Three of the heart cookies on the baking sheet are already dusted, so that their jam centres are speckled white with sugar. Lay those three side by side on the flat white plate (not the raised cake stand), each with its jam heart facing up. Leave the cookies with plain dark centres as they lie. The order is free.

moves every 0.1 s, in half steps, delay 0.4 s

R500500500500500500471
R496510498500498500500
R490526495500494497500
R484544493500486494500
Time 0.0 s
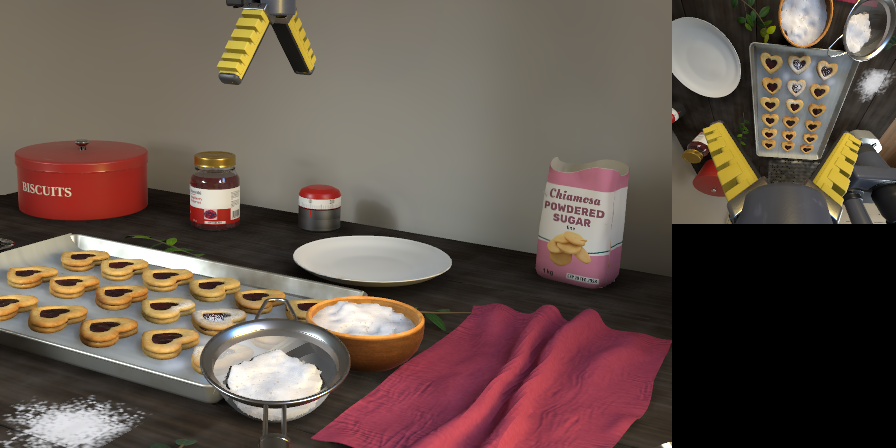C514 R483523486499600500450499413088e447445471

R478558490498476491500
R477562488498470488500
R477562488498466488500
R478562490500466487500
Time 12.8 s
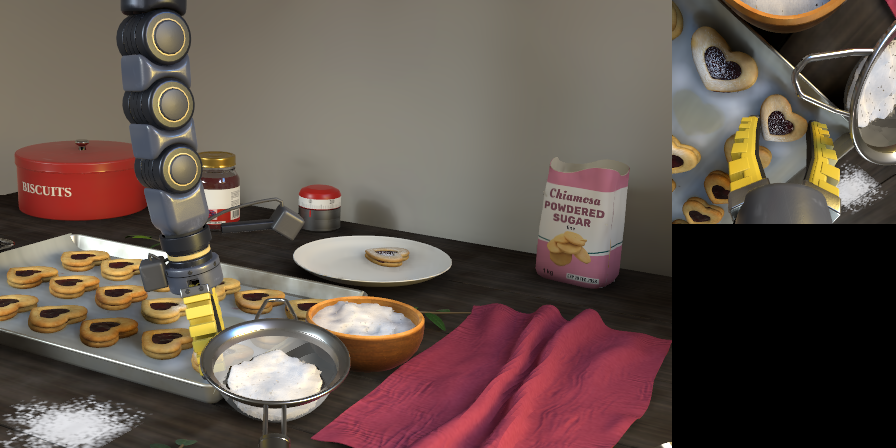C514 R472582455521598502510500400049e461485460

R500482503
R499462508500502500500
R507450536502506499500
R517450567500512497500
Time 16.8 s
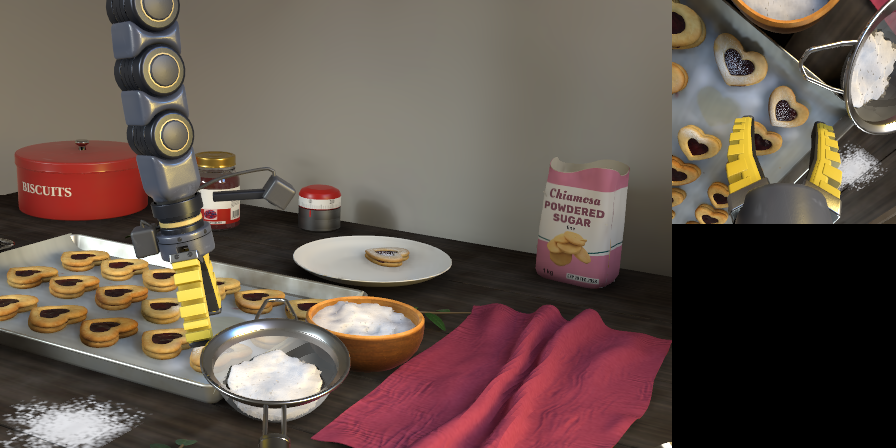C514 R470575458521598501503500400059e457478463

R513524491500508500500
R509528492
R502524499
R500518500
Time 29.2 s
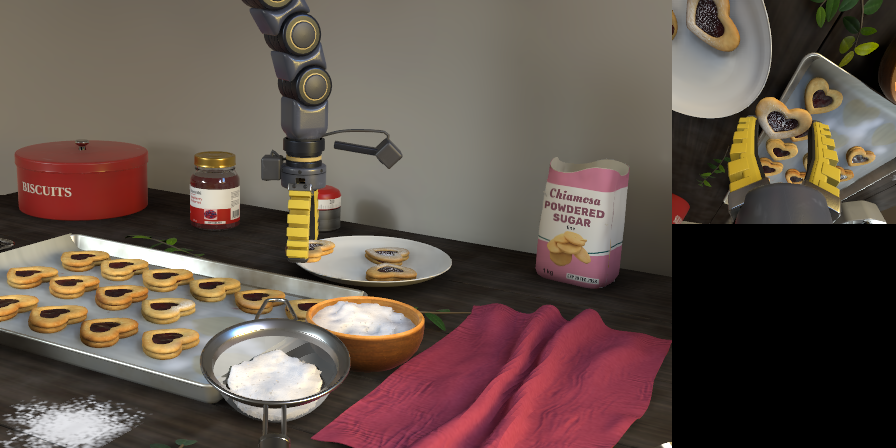C514 R492570504500600500488500401052e464482490

R523522551e506566535
R513526534
R507526518
R502520509
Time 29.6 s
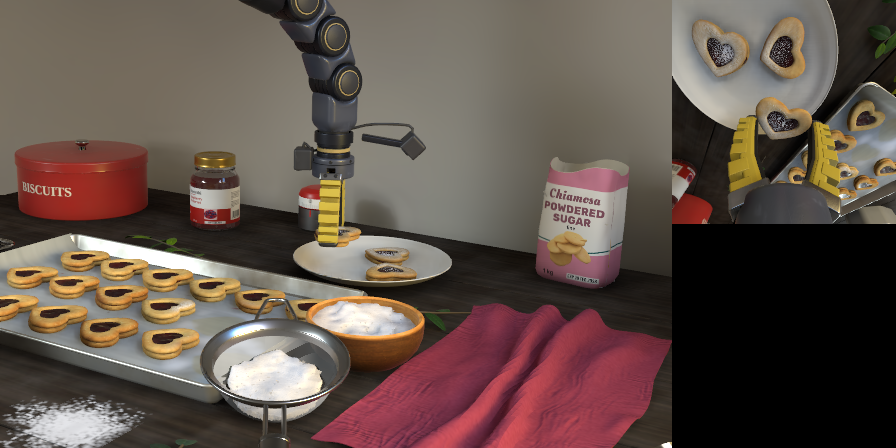C514 R501571525500600500490500401052e468493499

R501508502
hold
R500502500
hold
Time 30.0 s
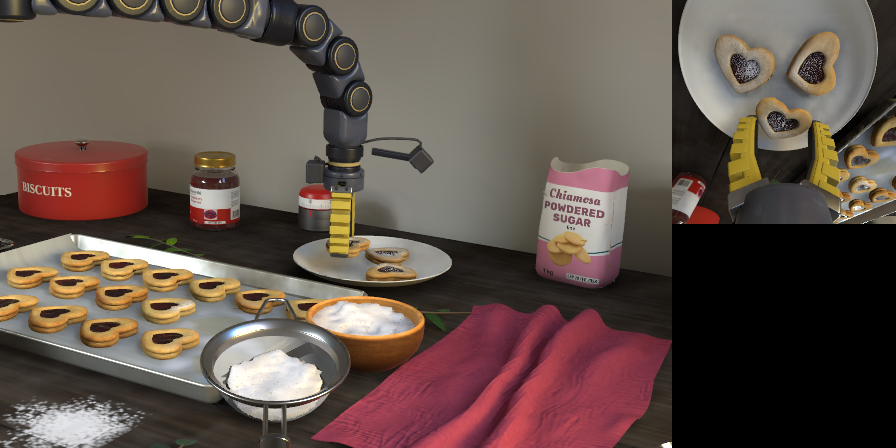C514 R504576531500600500490500401052e469506504

hold
hold
R497512500
R496524501
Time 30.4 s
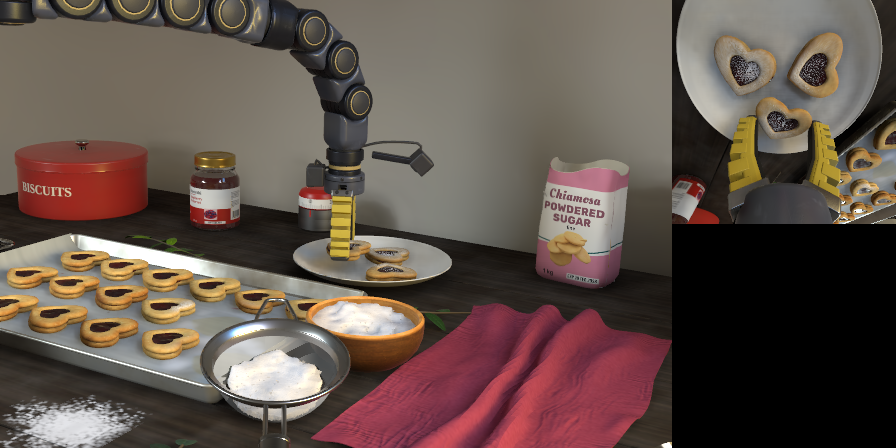C514 R504577531500600500490500401052e469507504

R498524501
R500516500
R500506500
hold
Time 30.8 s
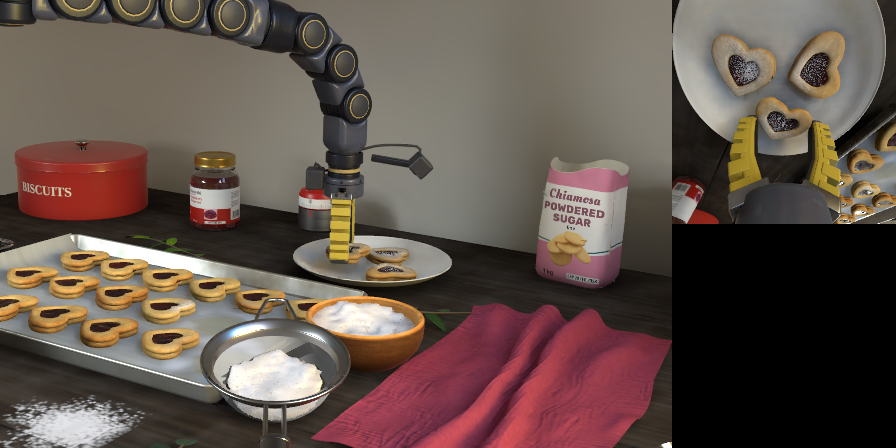C514 R503579531500600500490500401052e469508504

hold
R500500500500500500509
hold
hold
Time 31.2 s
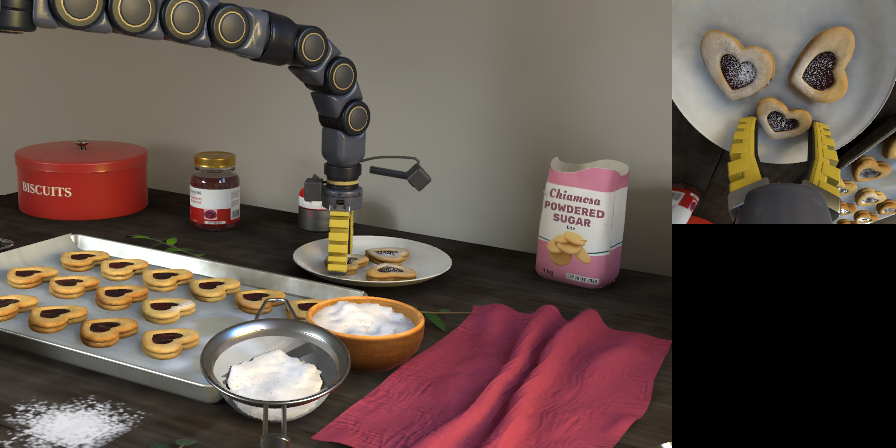C514 R503582531500600500490500401053e469511504

hold
hold
hold
R500482500
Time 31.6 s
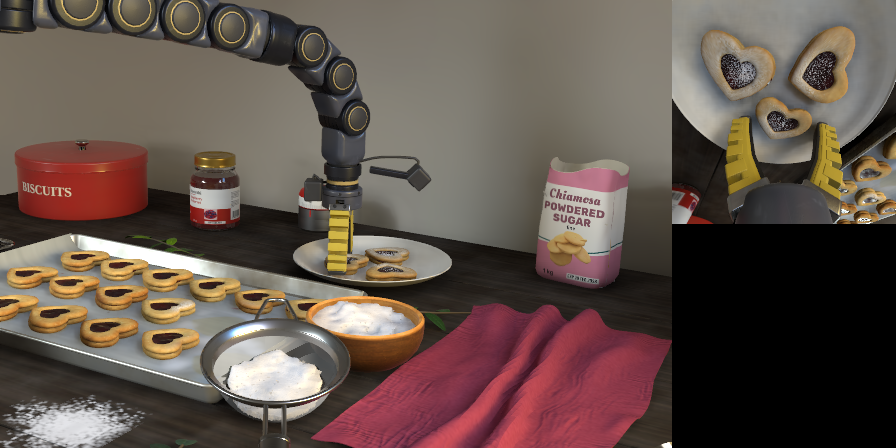C514 R503582532500600500490500401062e469511504

R499460498
R491436492
R479422484
R468416478
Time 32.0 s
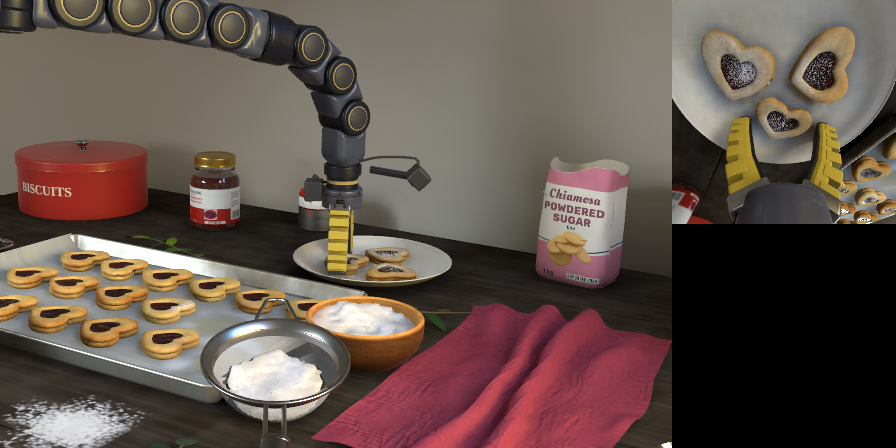C514 R503581531500600500490500401062e469511504

R463426471
R464440473
R469454476
R479466484
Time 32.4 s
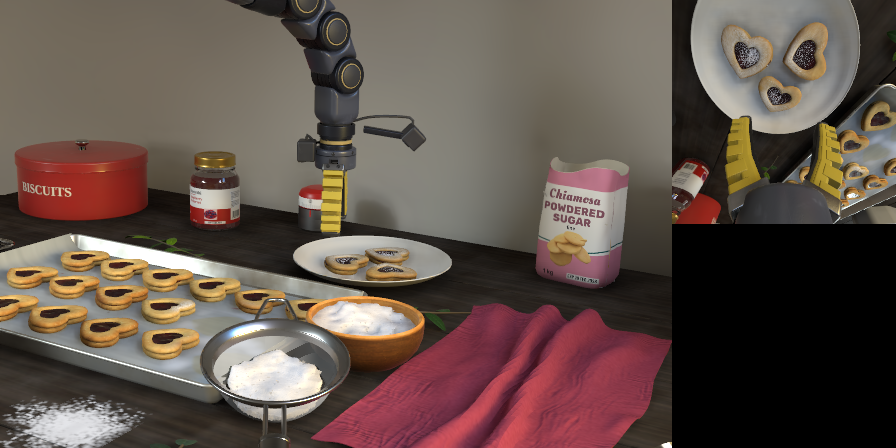C514 R500567529500600500490500401062e467496503

R485480489
R493490495
R496498498
hold
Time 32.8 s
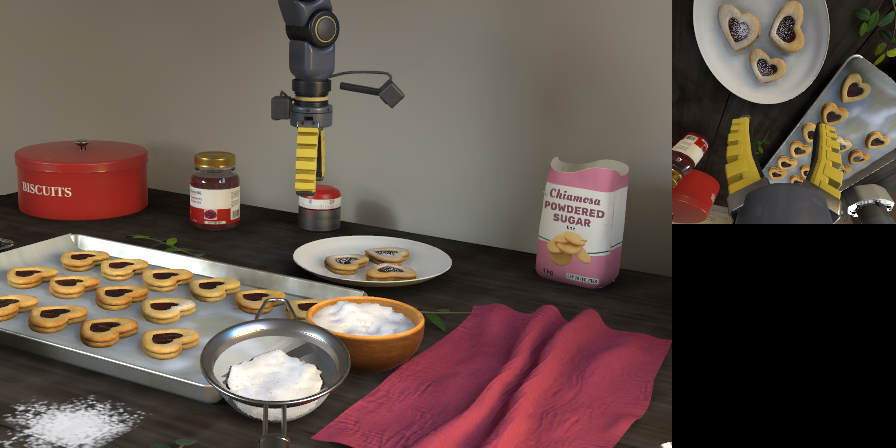C514 R493556524500600500490500401062e461478500

hold
hold
hold
hold
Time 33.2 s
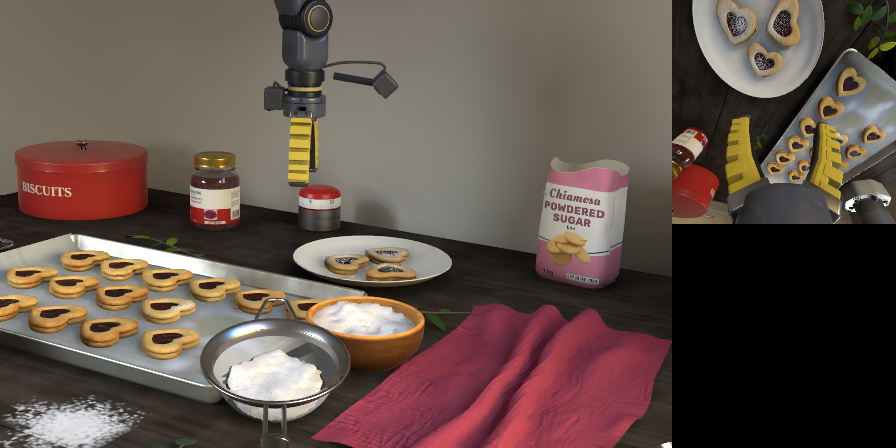C514 R491553523500600500490500401062e459475499

hold
hold
hold
hold
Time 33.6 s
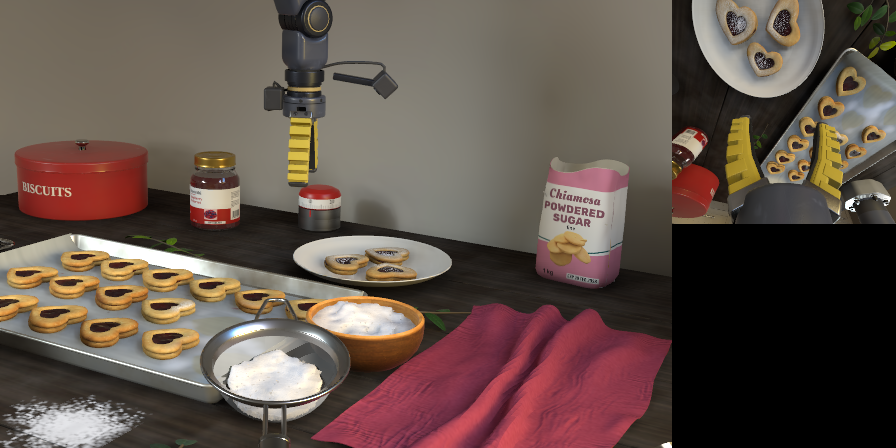C514 R491553523500600500490500401062e459475499

hold
hold
hold
hold
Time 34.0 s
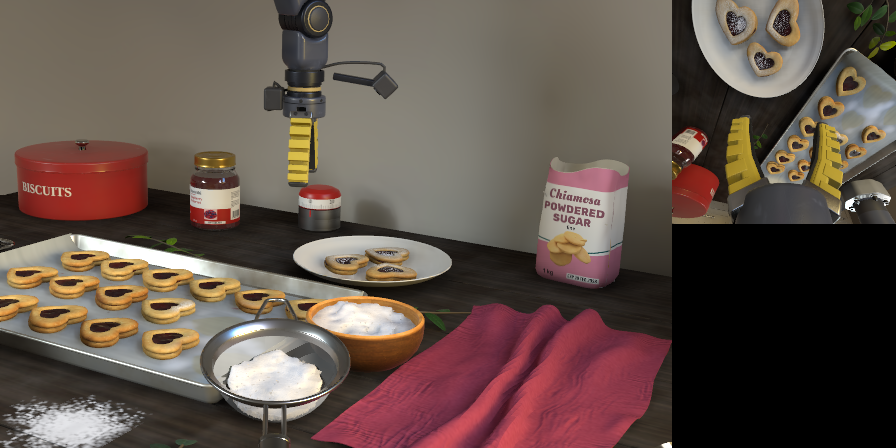C514 R491553523500600500490500401062e459475499

hold
hold
hold
hold
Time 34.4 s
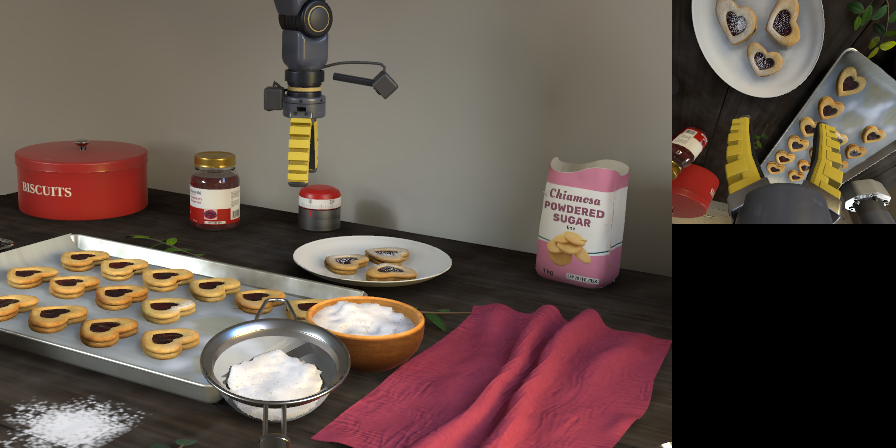C514 R491553523500600500490500401062e459475499

done
